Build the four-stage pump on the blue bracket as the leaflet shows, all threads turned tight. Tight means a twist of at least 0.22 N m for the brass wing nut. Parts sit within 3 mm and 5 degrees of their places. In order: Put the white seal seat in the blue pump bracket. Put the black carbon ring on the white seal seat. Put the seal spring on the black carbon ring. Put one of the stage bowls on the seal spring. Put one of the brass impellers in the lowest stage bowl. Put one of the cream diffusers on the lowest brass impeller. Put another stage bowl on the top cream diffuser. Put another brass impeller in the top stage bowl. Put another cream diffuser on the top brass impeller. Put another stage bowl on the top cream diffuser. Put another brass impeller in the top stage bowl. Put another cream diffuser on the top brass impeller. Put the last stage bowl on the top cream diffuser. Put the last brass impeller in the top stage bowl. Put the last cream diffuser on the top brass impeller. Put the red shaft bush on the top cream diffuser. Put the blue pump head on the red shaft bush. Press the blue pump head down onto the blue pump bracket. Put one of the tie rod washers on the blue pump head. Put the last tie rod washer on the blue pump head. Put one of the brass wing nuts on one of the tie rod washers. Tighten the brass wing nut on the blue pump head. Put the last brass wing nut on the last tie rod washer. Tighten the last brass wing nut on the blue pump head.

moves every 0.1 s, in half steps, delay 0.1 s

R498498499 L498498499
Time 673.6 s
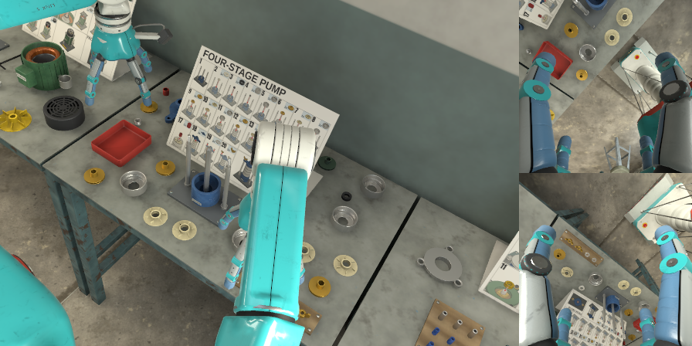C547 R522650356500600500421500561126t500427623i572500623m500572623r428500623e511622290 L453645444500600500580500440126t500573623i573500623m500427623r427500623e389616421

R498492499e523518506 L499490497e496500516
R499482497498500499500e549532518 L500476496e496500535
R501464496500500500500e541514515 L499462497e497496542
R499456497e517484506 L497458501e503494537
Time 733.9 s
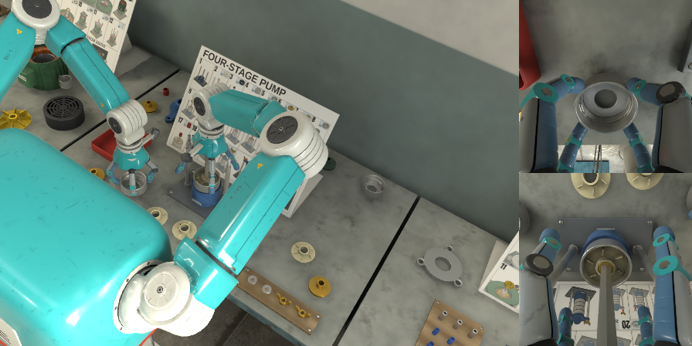C547 R499716457500600500480500598126t500428624i571500624m500572624r428500624e535636400 L450738462500600500598500520064t500539623i538500623m500462623r461500623e398646493

R499492497t500500499 L501492498
R499466497t500501500 L508470495
R501434498t500505500i496500500m500496500r504500500 L519444490
R507408494t500513500i488500500m500488500r512500500e499458474 L534424483e514458480
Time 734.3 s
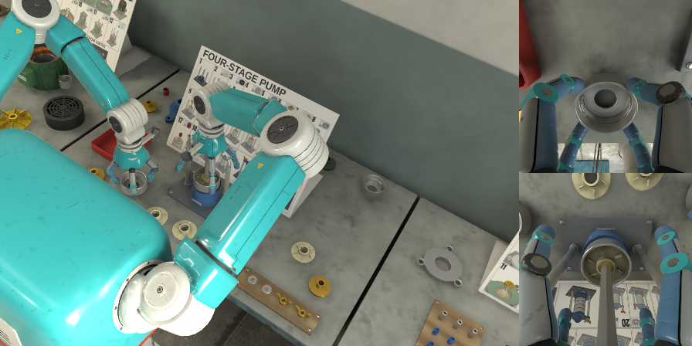C547 R499714457500600500480500598126t500427623i572500623m500573623r428500623e535635400 L451736462500600500598500520064t500539623i538500623m500462623r461500623e398645493

R516404487i488500500e504456465 L549416477e525456473
R542440466500498500500t500510499i489500499m500490499r510500499e529472451 L557414472e532460471
R571490445500496500500t500506500i489500500m500490500r510500500e554492439 L558416470e534466470
R586520434500496500500t500505500i488500500m500489500r511500500e565504432 L561416473
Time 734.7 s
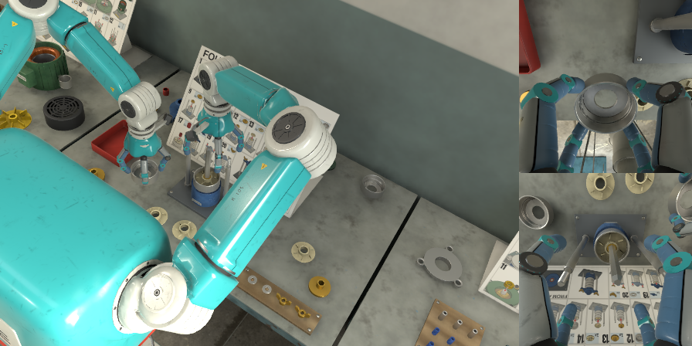C547 R503697454500600500480500598107t500440623i559500623m500560623r440500623e537627392 L460720458500600500598500520064t500539623i538500623m500462623r461500623e403636488

R584528433500496500500t500505500i488500500m500488500r512500500e562510431 L560416475
R582532432500494500500t500506500i488500500m500489500r511500500e558516430 L561416480
R581532432t500507500i488500500m500489500r512500500e552520428 L563416485
R579532429500496500500t500508500i488500500m500488500r512500500e547520424 L567418491
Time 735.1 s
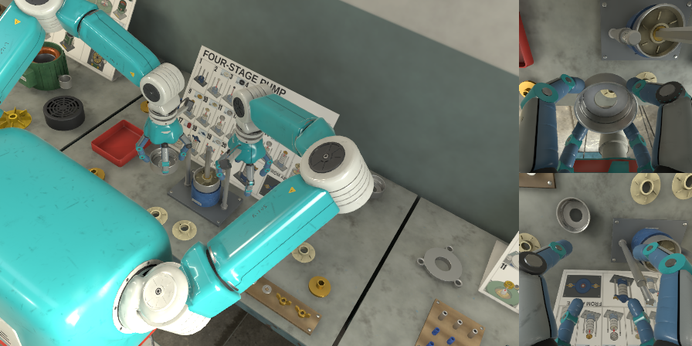C547 R521703440500600501476499597087t500447623i545500623m500547623r453500623e550628377 L474702453500600500598500520064t500539623i538500623m500462623r461500623e410629481

R576532428498496499500t500509500i488500500m500488500r512500500e541522423 L567426497
R576532428498496499500t500509500i488500500m500488500r512500500e535522421 L570446513
R576534428500496500500t500512500i488500500m500487500r513500500e530524419 L568472525
R576534428500494500500t500512500i494500500m500494500r506500500 L556492527
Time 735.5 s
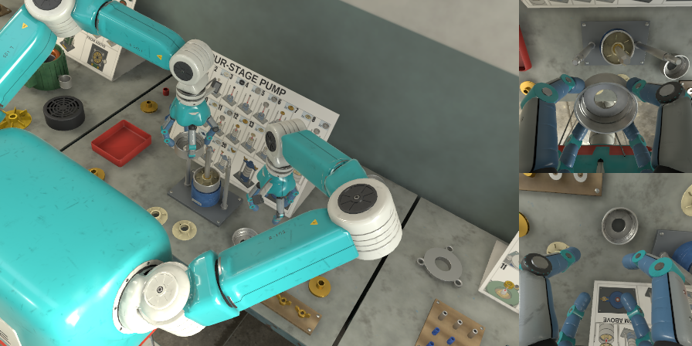C547 R538710425500600500474500596063t500458623i532500623m500534624r467500623e560633360 L489688453500600499598500520064t500539623i538500623m500462623r461500623e420627473

R576532428t500512500i495500500m500494500r506500500 L540500523
R576530428501496498500t500509500i499500500m500498500r502500500 L520500514
R574532427501496498500t500503499i492500498m500491498r509500498
R570532432500496500500t500503500i499500500m500498500r502500500e503520435
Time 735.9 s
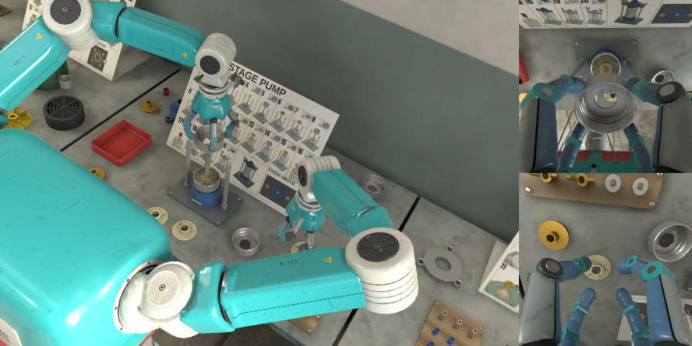C547 R555718409500600500470499595040t500472623i524500623m500526624r475500624e564639342 L498687458500600499598501520064t500539623i538500623m500462623r461500623e427631470

R563532440498496499500t500503500i496500499m500496499r504500499
R546530455t500507498i493500497m500493497r507500497
R531530469t500501500i501500500m500499500r499500500
R516516485t500501500i504500501m500503501r496500501
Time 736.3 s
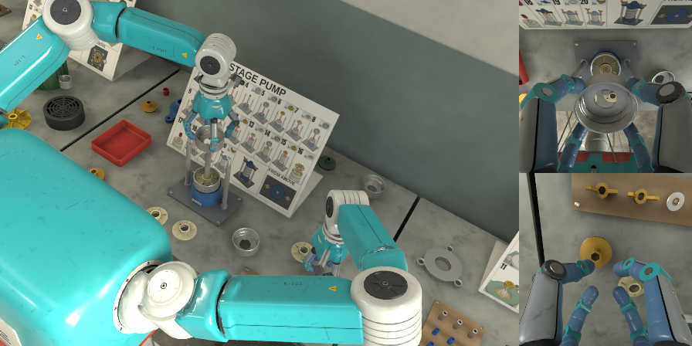C547 R568726397500600500468500595030t500476623i519500622m500520622r481500622e565644330 L498687458500600500598500520064t500539623i538500623m500462623r461500623e427631470

R504504495t500499501
hold
hold
L499504497
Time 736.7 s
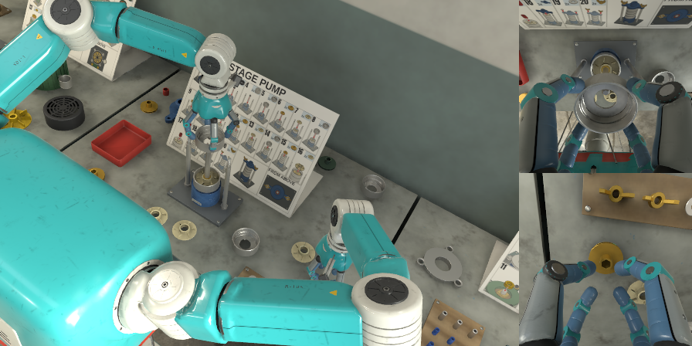C547 R570728395500600500468500595032t500477623i523500623m500522623r477500623e565645329 L498687458500600500598500520064t500539623i538500623m500462623r461500623e427631470

L499516497
L499534497
L499552497
L499572497
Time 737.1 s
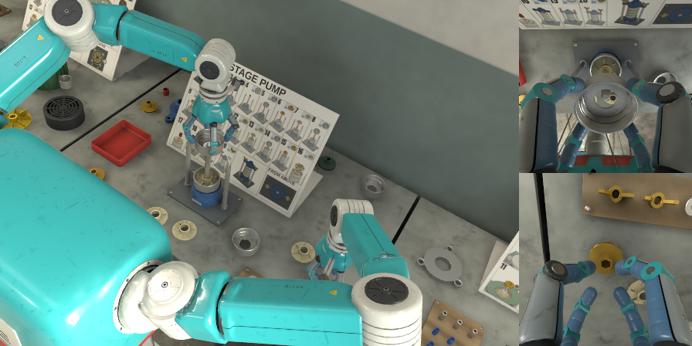C547 R570728395500600500468500595033t500477623i523500623m500523623r477500623e565645329 L498693458500600500598500520064t500539623i538500623m500462623r461500623e427634472

L499584497
L499580497
L499566497
R499496497 L499546497
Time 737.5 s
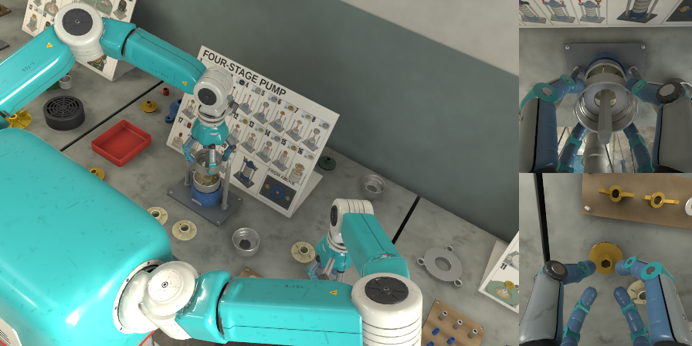C547 R570728395500600500468500595033t500477623i523500623m500523623r477500623e565645329 L498711458500600500598500520064t500539623i538500623m500462623r461500623e430642474

L499528497
L498512499
hold
Li491501498m499509499r510501498
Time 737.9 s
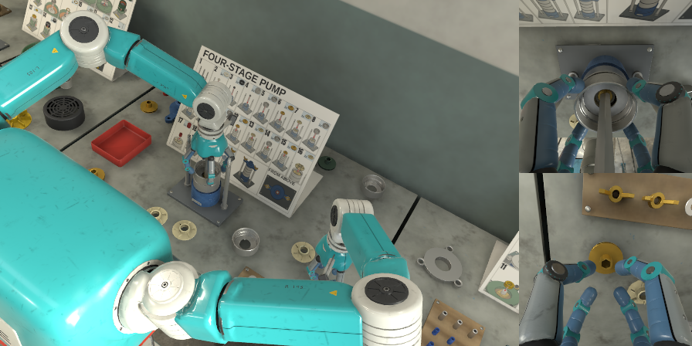C547 R570728395500600500468500595033t500477623i523500623m500523623r477500623e565645329 L498716458500600500598500520064t500539623i538500623m500462623r461500623e430644475

Li491501498m499509499r510501498
R499502497 L499498497t500495499i493501499m499506499r508501499
R499520497 Lt500498500i498500500m500502500r503500500
R498538499502502501500 L499500497t500501500i501500500m500499500r499500500
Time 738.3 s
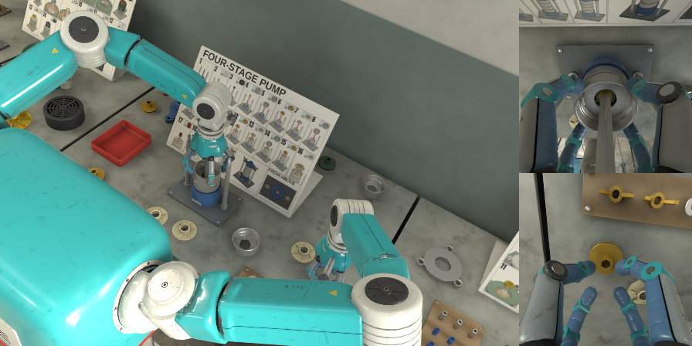C547 R570728395500600500468500595033t500477623i523500623m500523623r477500623e565645329 L498716458500600500598500520064t500539623i538500623m500462623r461500623e430644475

R498542499502504501500 Lt500502500i502500500m500498500r498500500
R498534499t500504500i496500500m500496500r504500500 Lt500503500i503500500m500497500r496500500
R499522497t500509500i491500500m500492500r509500500 Lt500504500i504500500m500496500r495500500
R499514497t500504499i494500498m500494498r506500498 Lt500505500i505500500m500495500r495500500
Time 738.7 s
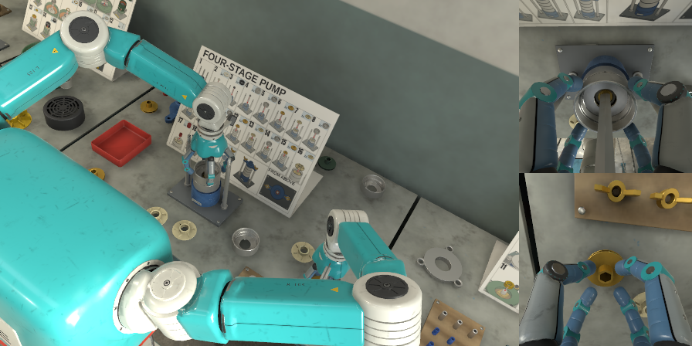C547 R570737395500600500469500595031t500477623i523500623m500522623r477500623e566647332 L498717458500600500598500520068t500541623i541500623m500459623r459500623e430644475

R500506500t500502500i498500500m500497500r503500500
R500502500t500504500i496500500m500496500r504500500 L500500500t500502500i502500500
Rt500504501i497500501r503500501
Rt500504500i496500500m500496500r504500500
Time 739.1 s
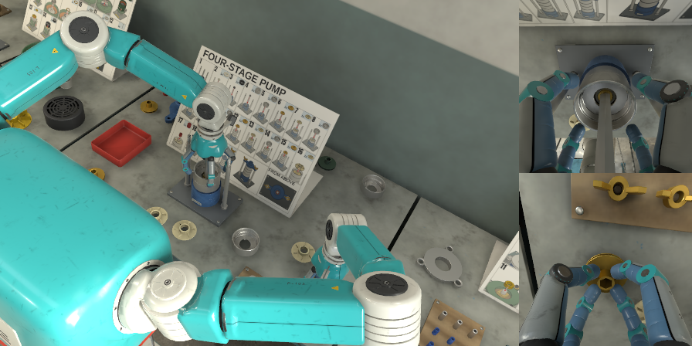C547 R570739395500600500469500595020t500483623i517500623m500516623r483500623e567648333 L498717458500600500598500520077t500546623i545500623m500455623r455500623e430645475

Rt500502499i497500498m500496498r504500498
Rt500504497i493500496m500492496r508500496
Lr499500500
Rr506500497 Lt500504501i508500500m500495501r493500501
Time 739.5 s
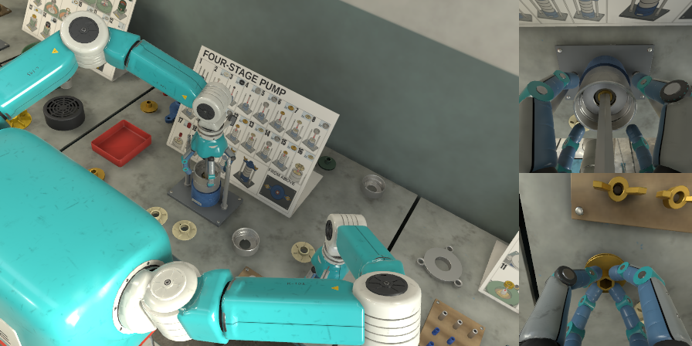C547 R570739395500600500469500595014t500486623i514500622m500514623r486500623e567648333 L498717458500600500598500520077t500546623i545500623m500455623r455500623e430645475

Lt500513502i520500500m500487502r478500500
Lt500521501i538500493m500479501r460500492
Lt500519500i541500486m500478499r465500490
Lt500514498i525500490r474500489
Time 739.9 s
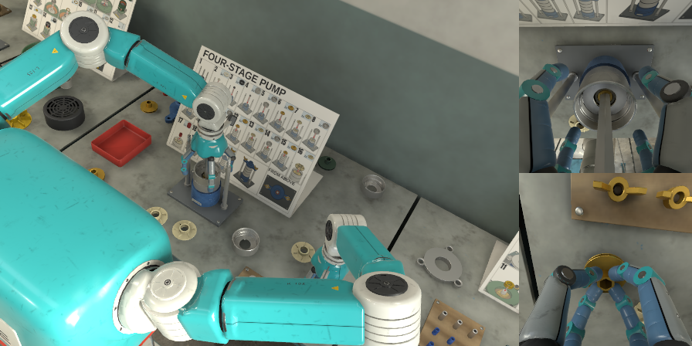C547 R570739395500600500469500595014t500486622i514500622m500514623r487500622e567648333 L498717458500600500598500520102t500559625i565500624m500443625r433500624e430645475

Lt500508498i513500492r485500490
Li508500494m500497499r490500493
Lt500501500
R498494499 L498494499
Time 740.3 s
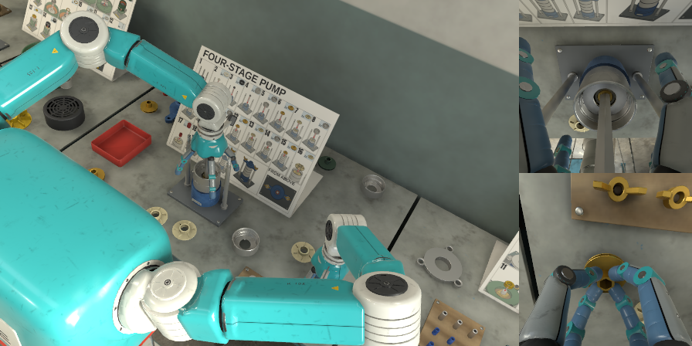C547 R570739395500600500469500595014t500486622i514500622m500514623r487500622e567648333 L498717458500600500598500520126t500573623i593500612m500428623r407500611e430645475

R489474507 L498468499t500499500
R479450516e494480504 L499436497t500495500m500504500
R464436529e493472514 L497410497500498500500t500488500m500512500
R449434541500502500500 L493402495500492500500t500488500m500512500
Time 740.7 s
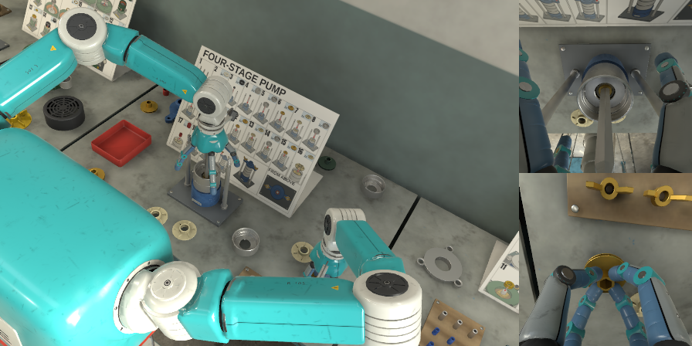C547 R567733397500600501469499595014t500486622i514500622m500514623r487500622e566644334 L498708457500600500598500520126t500570624i596500608m500430623r404500608e429639474

R440436546498504499500 L482420491500480500500t500490499m500511499
R440438548 L468444482500470500500t500494499m500511499
R439440550500502500500 L456466475500464500500t500495500m500511500e468456499
R439440550500504500500 L453478472500462500500t500495500m500512500
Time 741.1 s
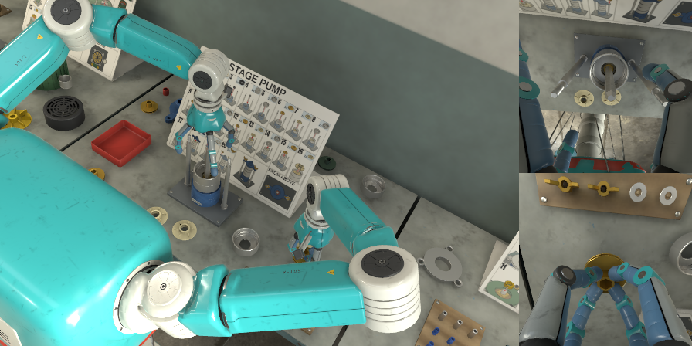C547 R556721406500600500471500596014t500486622i514500622m500514623r487500622e565640340 L494694455500600499595500532100t500557623i597500608m500444623r404500608e425632473

R439440550 L449488471499462502500t500494500m500513500
R439440550500504500500 L448496468499462502500t500493500m500512500
R439440550e476466553 L450508469500462500500t500492500m500512500
R439440550502502501500e472464554 L454518468500462500500t500492500m500512500
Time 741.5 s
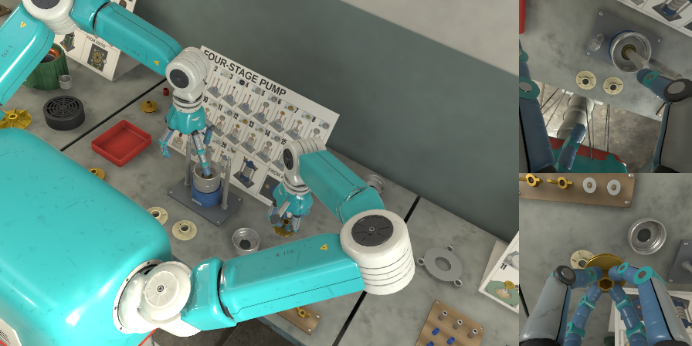C547 R544709417501600500474500596014t500486622i514500622m500514623r487500622e562634351 L484692449500600499582501558079t500551623i597500608m500458623r404500608e417624473

R438440552e469466555 L459528472500462500500t500492500m500512500
R436442551499504502500 L463536478500462500500t500489500m500505500
R436442551i495499498r506499497 L466544483499462502500t500488500m500505500
R436444551500502500500 L467546486499462502500t500488500m500504500
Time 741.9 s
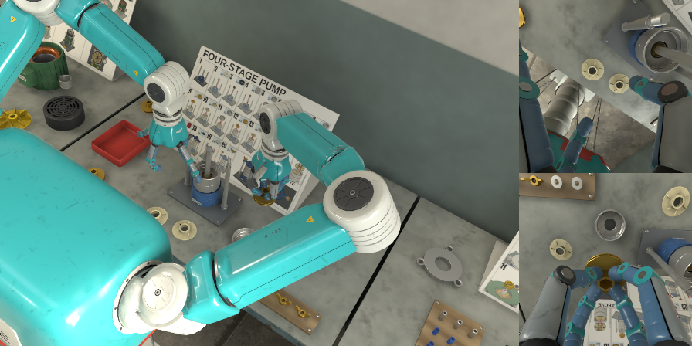C547 R529695430500600500476500597014t500486622i514500622m500514623r487500622e553626366 L474699443500600499559500580054t500538623i597500608m500470623r404500608e413620473

R436448553500502500500 L469546486502462501500t500499500m500503500
R435456555500504500500e451476559 L469546486502462501500t500496499i498500502m500509498r502500501
R429472559e447482564 L469548486500462500500t500497500i499500500m500501500r500500499
R429490561502502501500e447496568 L470548489500462500500t500495499m500504499r501500501
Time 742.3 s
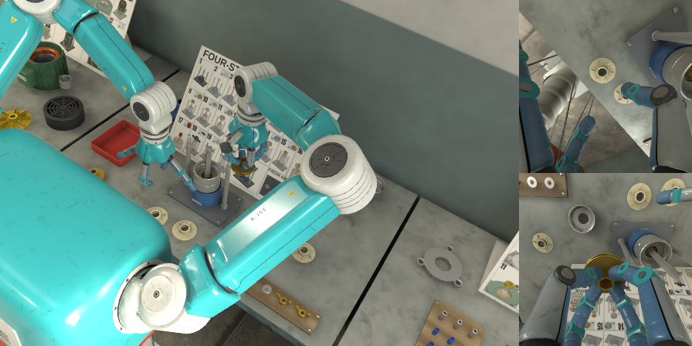C547 R517686440500600499478501597014t500486622i514500622m500514623r487500622e546622376 L468709441499600500538500593043t500532623i596500609m500475623r404500609e414620471

R434504557502502501500e452504566 L470548489500462500500t500498501i501500499m500497501r498500499e513492481
R443508550500504500500 L470548489500462500500t500499500m500501500
R455510537 L470548489500462500500t500498501i502500498m500497501
R465510526 L472550490500464500500i503500497
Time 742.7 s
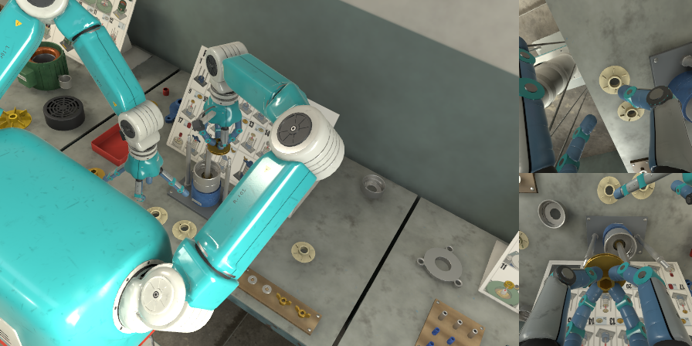C547 R503686453500600499480501598014t500486622i514500622m500514623r487500622e535622389 L462719439500600500510500599038t500527623i594500611m500476623r403500608e416618468

R482506515 L480546491500470500500t500499500i503500497
R494500504502500501500 L486540493500476500500i502500498m500499500
L491524495500486500500
hold
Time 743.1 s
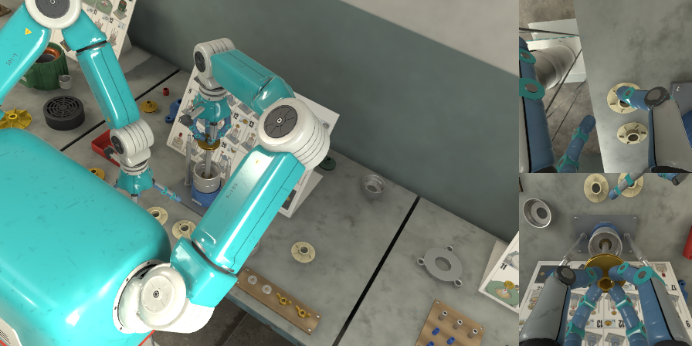C547 R499688457500600500480500598014t500486622i514500622m500514623r487500622e532624394 L457730437500600499487501599038t500526623i593500611m500474623r404500609e422619464

Li502500498
R499498497i494499497m501493496r506499497 L498496499
Li502500498
R499504497i494499498r506499497 Li502500498
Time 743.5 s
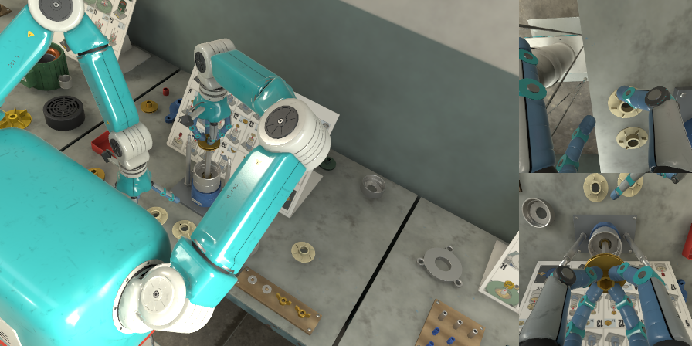C547 R499688457500600500480500598014t500486622i514500622m500513622r487500622e532624394 L457731437500600499485501599038t500526623i592500613m500474623r404500609e423619463

R499510497502500501500i495499498m501493497r506499497 Li502500498
R501512498i494499498m501493497r506499497
R501510498i494499497m501493497r506499497
R498510499i494499497m501493497r506499497 Li504500497
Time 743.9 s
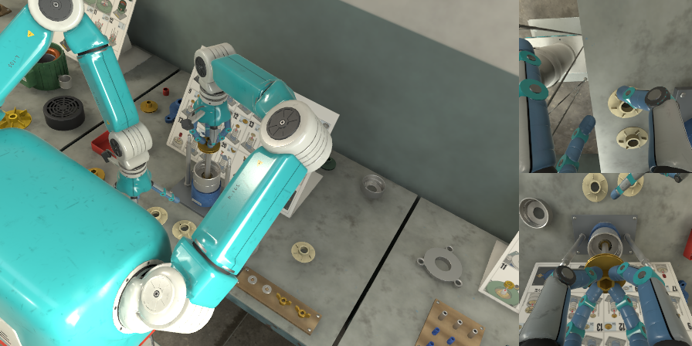C547 R499691457499600501480499598014t500486622i514500622m500514622r487500622e533625394 L457731437500600499485501599038t500526623i590500614m500474623r404500609e423619463

R498514499i494499497m501493497r506499497
R499528497i494499497m501493497r506499497e500506506
R499546497i494499497m501493497r506499497 Li503500497
R499562497i494499497m501493497r506499497 Li503500497
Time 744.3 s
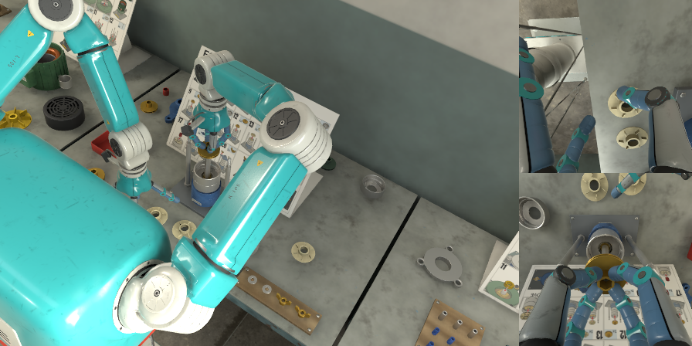C547 R499696457499600501480499598014t500486622i514500622m500514622r487500622e533626395 L457731437500600499485501599038t500526623i593500611m500474623r404500609e423619463

R499572497i495499498m501493497r506499497 Li503500497
R497568497i495499498m501493497r506499497
R499556497i494499497m501493496r506499497e499522515
R499540497i494499497m501493496r506499497
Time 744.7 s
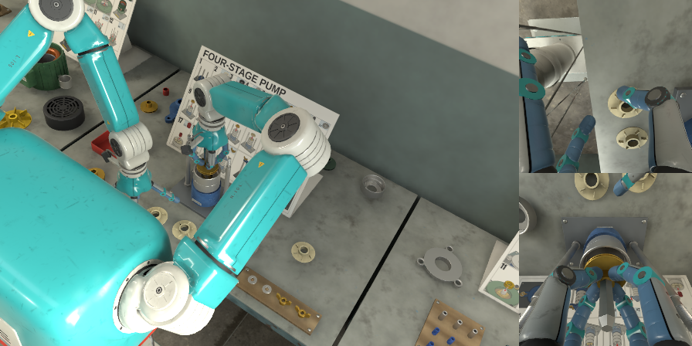C547 R499711457499600501480499598014t500486622i514500622m500514622r487500622e535632398 L457731437500600499485501599038t500526623i593500611m500474623r404500609e423619463

R497524497t500503499i494499497m501493497r506499497
R499512497i494499497m501493497r506499497
Ri495499497m501493497r506499497
Ri495499497m501493496r506499497
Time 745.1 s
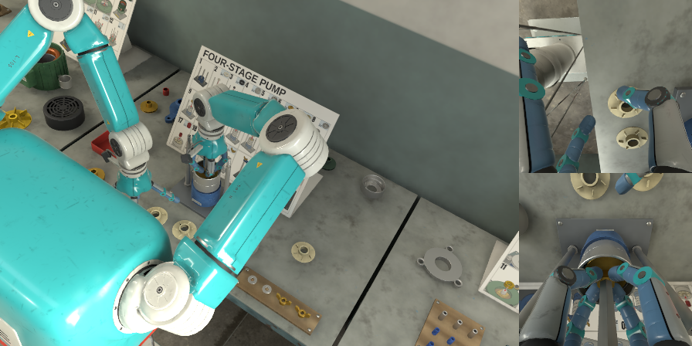C547 R499716457499600501480499598014t500486622i514500622m500514622r486500622e534634400 L457731437500600499485501599038t500526623i593500611m500474623r404500609e423619463

Ri494499497m501493496r506499497
Rt500502499i496499499m501495498r505499498
R499498497t500501500i499500500m500498500r502500500
Rt500499500i501500500m500501500r499500500
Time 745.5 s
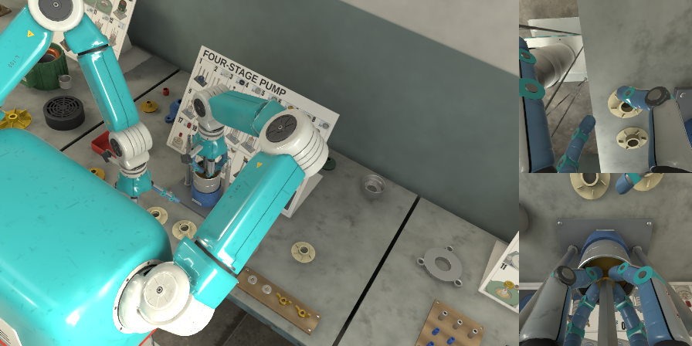C547 R499716457499600501480499598014t500486622i514500622m500514622r486500622e534635400 L457731437500600499485501599038t500526623i593500611m500474623r404500609e423619463

Rt500498500i502500500m500502500r498500500
R499498497t500497500i503500500m500503500r497500500
hold
Ri501500500r499500500
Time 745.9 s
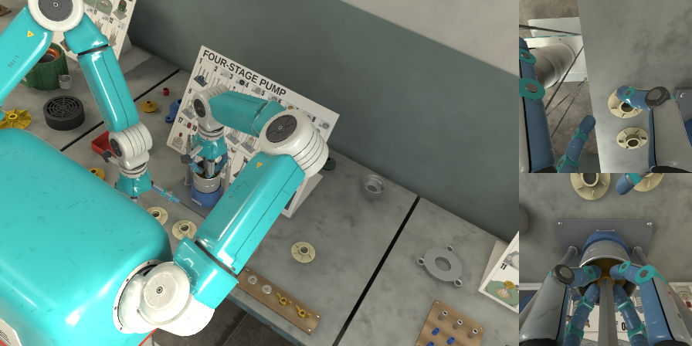C547 R499717457499600501480499598020t500484623i516500622m500517623r484500623e534635400 L457731437500600499485501599038t500526623i593500611m500474623r404500609e423619463

R499494497t500499500r499500500
R499468497t500498500i501500500m500501500r499500500
R498436499t500495500i505500500m500504500r495500500
R500410500t500487500i513500500m500513500r487500500e493460478
R500398494t500480500i521500500m500520500r479500500
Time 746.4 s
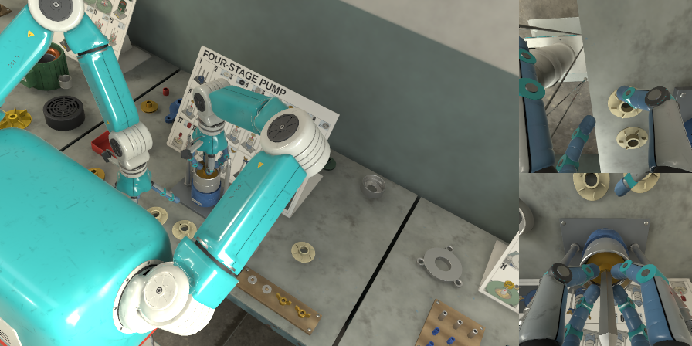C547 R499710457499600501480499598024t500481623i518500622m500519623r482500623e534632398 L457731437500600499485501599038t500526623i593500611m500474623r404500609e423619463

R506404472t500476500i526500500m500525500r474500500 L506494500
R513422447i519500500m500519500 L516490502
R525456422 L524488505
R530488407498500499500i505500500r495500500e541474423 L526490505
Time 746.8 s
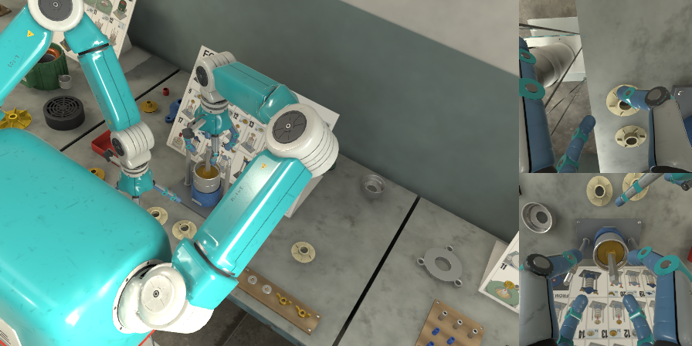C547 R500691451499600501480499598072t500456623i542500623m500542623r458500623e536623389 L459730437500600499485501599038t500526623i593500611m500474623r404500609e423620464

R536520409 L526492503
R539544418 L523496502
R547566436 L520500503
R551578453 L518504504503500499500
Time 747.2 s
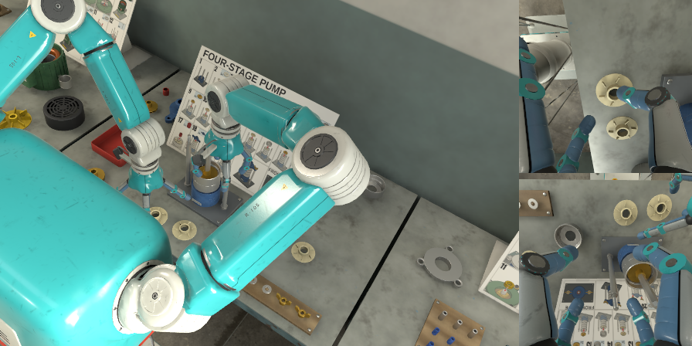C547 R507694433500600501480499598080t500453623i547500623m500547623r453500623e546621374 L464729438500600499485501599038t500526623i593500611m500474623r404500609e424622465

R553582466e535534479 L514506503
R553584471 L508508501
R548580475
R538574478 L500500500
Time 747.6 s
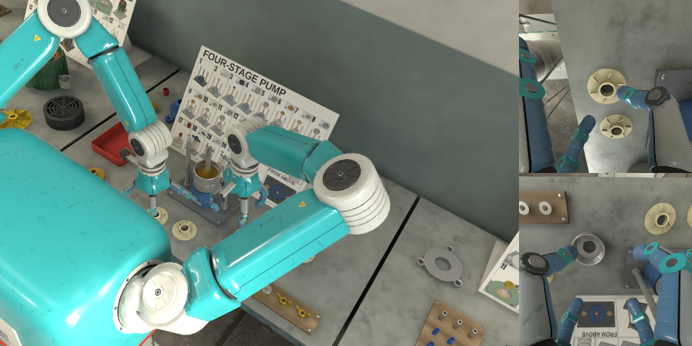C547 R520715424499600500480500598080t500453623i547500623m500547623r453500623e556631368 L467731439500600500485500599038t500526623i593500611m500474623r404500609e426624465

R524560486
R514546492
R506524496
R501506498
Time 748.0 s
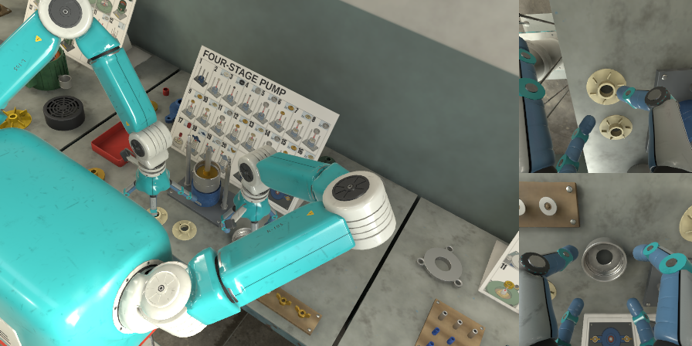C547 R525727421499600500480500598080t500453623i547500623m500547623r453500623e559636369 L467731439500600500485500599038t500526623i593500611m500474623r404500609e426624465

hold
hold
L501520498500502500500
L503542497
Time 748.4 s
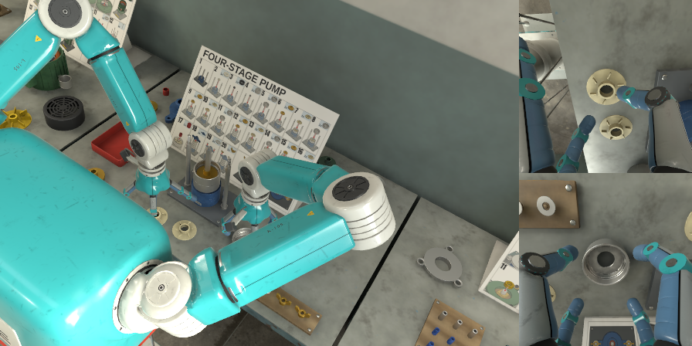C547 R525727421500600500480500598080t500453623i547500623m500547623r453500623e559636369 L467731439500600500485500599038t500526623i593500611m500474623r404500609e426624465

L503546497500502500500
L501536498t500496500i503500497m500504500
L498524499t500495500m500505500
L498514499t500495500m500505500
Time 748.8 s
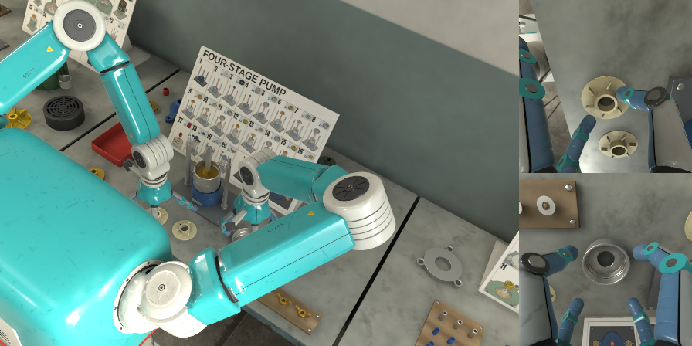C547 R525727421500600500480500598080t500453623i547500623m500547623r453500623e559636369 L468741439500600500487500599035t500524623i593500611m500476623r404500609e432629464

L498508499t500495500m500505500
L498504499t500495500m500505500
Lt500495500m500505500
Lt500497498i503500497m500504498r501500500
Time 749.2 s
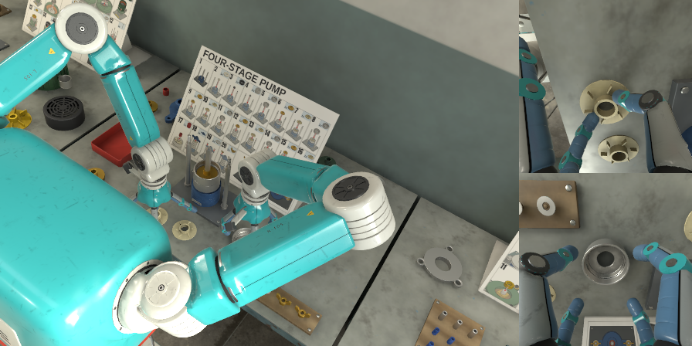C547 R525727421500600500480500598080t500453623i547500623m500547623r453500623e559636369 L468742439500600501487500599025t500519624i593500612m500481623r404500609e433630463

L499504497t500496497i501500500m500506497r503500503
Li499500501r504500504
L499498497t500494498i498500502m500506498r504500503
L502478501498506499500i497500502
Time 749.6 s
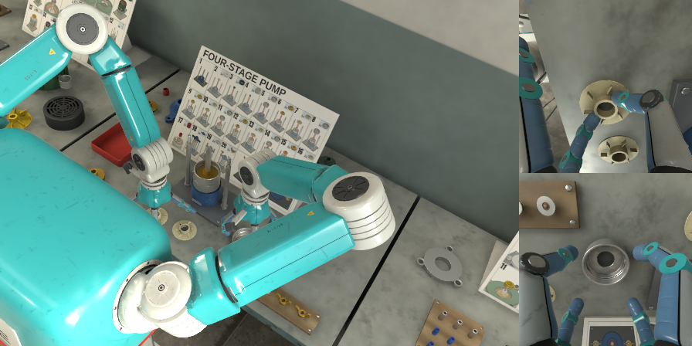C547 R525727421500600500480500598080t500453623i547500623m500547623r453500623e559636369 L468742439500600500487500599022t500518622i592500612m500482622r409500613e433630463

L505454504498514499500
L508442507500524500500i497500502m500507498r499500500
L511442506500532500500t500496499i496500503
L514446509500536500500i495500503m500508497
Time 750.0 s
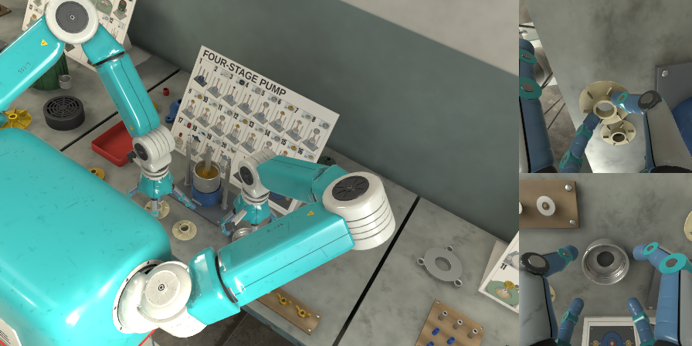C547 R525727421500600500480500598080t500453623i547500623m500547623r453500623e559636369 L469733440500600500500500600022t500517623i589500614m500482623r412500616e428627466

L513448511500536500500r501500500
L514448509500536500500
L516448510500536500500t500495498i498500501m500507497r503500502
L516448510500536500500r504500503
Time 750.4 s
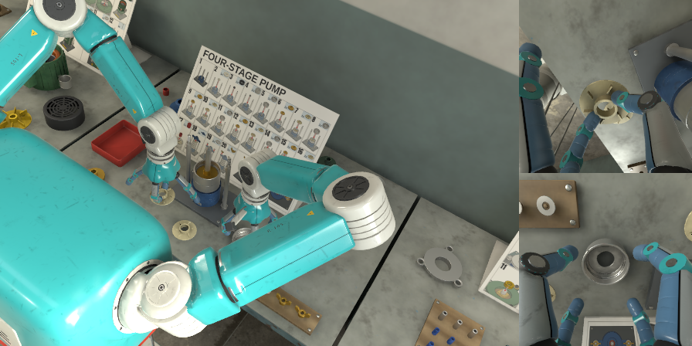C547 R525727421500600500480500598080t500453623i547500623m500547623r453500623e559636369 L472723443500600500526500596022t500518623i584500617m500482623r413500616e422626470

L515448512500536500500
L515446512500536500500
L516448510500536500500r501500500
L516448510500536500500
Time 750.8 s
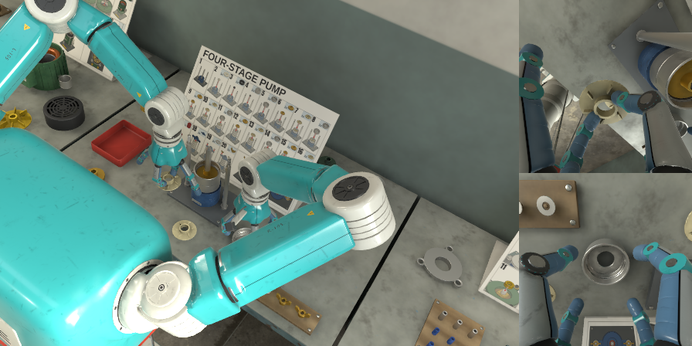C547 R525727421500600500480500598080t500453623i547500623m500547623r453500623e559636369 L476712445500600499551501586022t500518623i583500618m500482623r416500618e418625473

L517450511502536501500
L522452510500536500500
L526454512500536500500
L529454513500536500500
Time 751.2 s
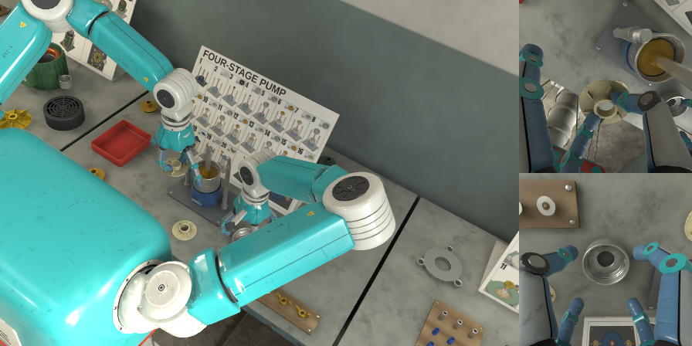C547 R525727421500600500480500598080t500453623i547500623m500547623r453500623e559636369 L480702448500600499572501569022t500518623i583500618m500482623r417500618e417625474

L532458512500536500500
L534462512500536500500
L537464516501536498500
L539472521501536498500
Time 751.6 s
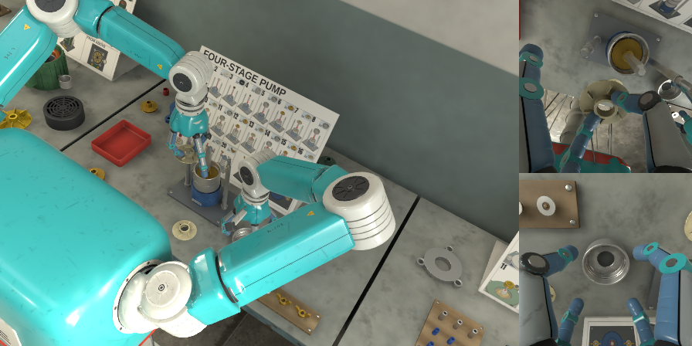C547 R525727421500600500480500598080t500453623i547500623m500547623r453500623e559636369 L488692452500600500590500545022t500518623i583500618m500482623r417500618e420627473

L540484523500536500500
L539496523500532500500
L535504521500526500500
L519504513503516499500
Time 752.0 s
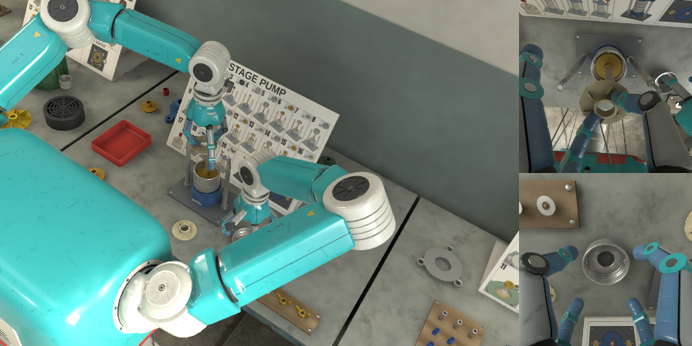C547 R525727421500600500480500598080t500453623i547500623m500547623r453500623e559636369 L496691456500600499597501524022t500518623i583500618m500482623r417500618e425631472

L505498504
hold
hold
L501506498
